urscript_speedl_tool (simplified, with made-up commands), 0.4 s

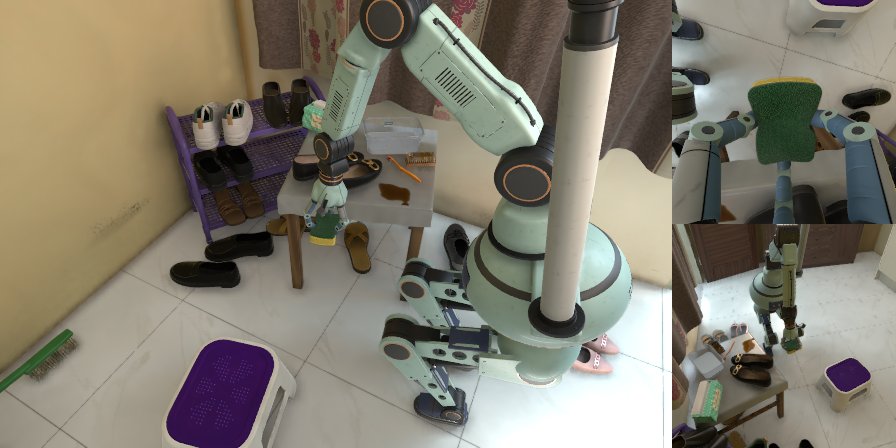R -19 834 882, -7 100 -2, -73 -4 68, 57, tips 0 -36 147, 32 19 148, -32 18 147. Camera 1348, 0 69 73, 100 -1 0

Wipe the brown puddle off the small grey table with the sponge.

speedl(in_tool([-0.262, -0.062, -0.078, 0.00, 0.00, 0.00]), a=5)
rq_move(179)
set_thumb([0.000, 0.000, 0.000])
set_index([-0.001, -0.003, -0.001])
set_middle([0.000, 0.000, 0.000])
